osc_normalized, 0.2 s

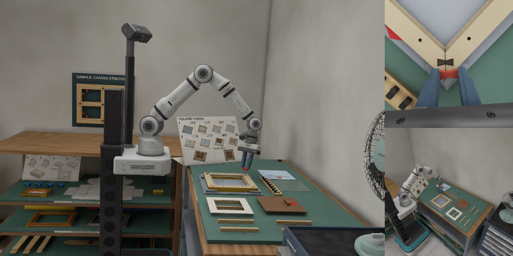R 550 -198 86, -18 -18 -97, -72 70 0, 23. Base. Camera 60 -1975 567, 11 98 -16, 99 -10 5

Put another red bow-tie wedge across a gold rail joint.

[-0.036, -0.035, -0.001, -0.004, -0.010, -0.051, 0.73, 0.000, 0.000, 0.000]
